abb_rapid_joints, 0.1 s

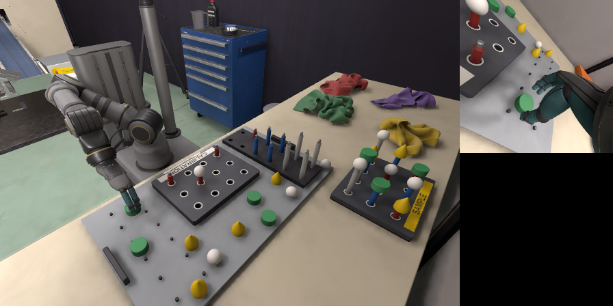R joints -41 -61 -62 129 -52 54 3, 328 -201 51, 0 0 -100, 100 -8 0, 50, tips 12 8 105, 20 71 106, 5 71 106. Torso joints 430. Base. Camera 799 -297 514, -57 55 -61, 70 71 -1
MoveAbsJ [-40.7,-60.5,-61.7,129.2,-51.9,53.7,3.1], vmax, fine, tool0;
g_MoveTo 50.3;
Set_thumb [12.4,7.7,104.6];
Set_index [20.4,70.7,105.6];
Set_middle [5.2,70.6,105.5];
Set_torso [430.0];
Set_base [0.0,0.0,0.0];

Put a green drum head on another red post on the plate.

MoveAbsJ [-40.4,-60.4,-64.0,131.1,-53.5,51.0,3.3], vmax, fine, tool0;
g_MoveTo 44.4;
Set_thumb [12.4,12.7,104.6];
Set_index [20.4,68.7,105.7];
Set_middle [5.2,68.6,105.5];
